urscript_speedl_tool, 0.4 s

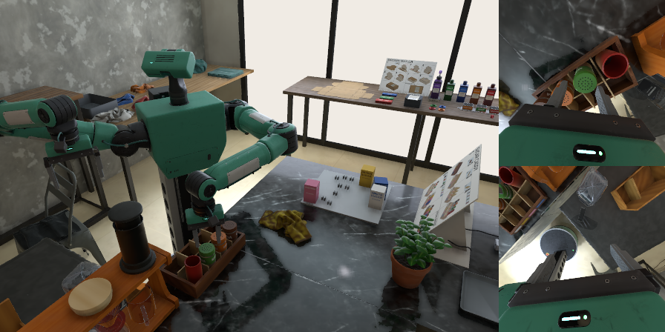R -512 508 858, 0 100 0, -87 0 -49, 110. L -153 735 833, 0 100 1, -97 0 -24, 57. Base. Camera 863, -1 49 87, 100 3 0

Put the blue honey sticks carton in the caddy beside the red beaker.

speedl(in_tool([0.000, -0.002, -0.001, 0.00, 0.00, 0.00]), a=5) # right
rq_move(0) # right
speedl(in_tool([-0.059, -0.223, -0.019, -0.01, 0.01, -0.32]), a=5) # left
rq_move(124) # left
set_base([0.000, 0.000, 0.000])
